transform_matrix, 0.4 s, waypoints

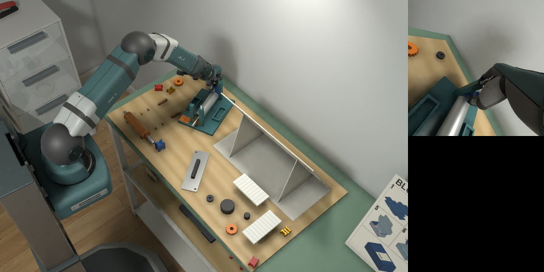R 711 222 84, 9 -10 -99, 89 46 3, 7, tips 17 31 124, 17 62 125, 7 45 62. Base. Camera -35 -896 1467, 32 53 -78, 84 -55 -2
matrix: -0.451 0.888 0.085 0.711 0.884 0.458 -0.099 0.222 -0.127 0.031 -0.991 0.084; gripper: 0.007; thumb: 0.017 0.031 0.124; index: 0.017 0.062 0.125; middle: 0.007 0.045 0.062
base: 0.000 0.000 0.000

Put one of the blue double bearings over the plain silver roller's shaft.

matrix: -0.449 0.889 0.085 0.711 0.884 0.456 -0.100 0.221 -0.128 0.030 -0.991 0.083; gripper: 0.013; thumb: 0.016 0.027 0.124; index: 0.016 0.067 0.126
